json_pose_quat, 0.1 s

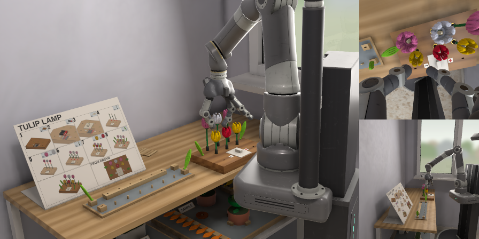R 380 -260 961, 3 1 -100, -61 -79 -2, 27, tips 0 -26 176, 30 125 157, 0 24 178, -30 122 159. Base. Camera -342 1381 1608, 45 -83 -33, -89 -46 -6
{"arm": {"position": [0.380, -0.260, 0.961], "rotation": [0.008, -0.946, 0.324, -0.012], "gripper": 0.027, "thumb": [0.000, -0.026, 0.176], "index": [0.030, 0.125, 0.157], "middle": [0.000, 0.024, 0.178], "ring": [-0.030, 0.122, 0.159]}, "base": [0.000, 0.000, 0.000]}

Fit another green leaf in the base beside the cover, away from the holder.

{"arm": {"position": [0.388, -0.242, 0.960], "rotation": [0.006, -0.918, 0.397, -0.004], "middle": [0.000, 0.023, 0.178], "ring": [-0.030, 0.126, 0.156]}}
